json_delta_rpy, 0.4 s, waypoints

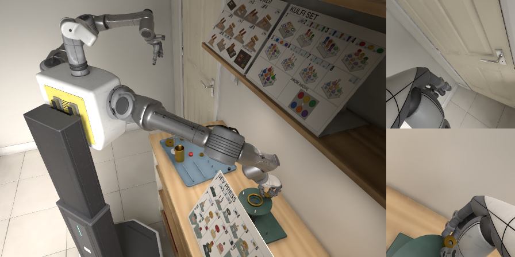R 321 -748 117, 0 1 -100, 66 -75 0, 16, tips 16 33 133, 26 63 135, 7 68 136, -11 45 63. L 662 81 488, 0 0 -100, -94 -35 0, 104, tips 9 10 133, 25 -112 135, 6 -113 135, -11 -113 131. Base. Camera -555 -843 1083, 70 39 -59, 49 -87 1

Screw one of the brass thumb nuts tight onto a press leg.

{"right": {"position": {"x": -2.9, "y": -0.7, "z": 1.0}, "rotation": {"roll": -0.1, "pitch": 0.1, "yaw": -28.8}, "grip": 0.01, "thumb": {"thumb_x": 0.0, "thumb_y": 16.8, "thumb_z": -5.1}, "index": {"index_x": -2.1, "index_y": -8.9, "index_z": -3.4}, "middle": {"middle_x": -0.9, "middle_y": -13.5, "middle_z": -5.6}, "ring": {"ring_x": 0.0, "ring_y": 1.8, "ring_z": -2.5}}, "left": {"position": {"x": -0.9, "y": 0.2, "z": 0.6}, "rotation": {"roll": -0.1, "pitch": 0.0, "yaw": 0.0}}}
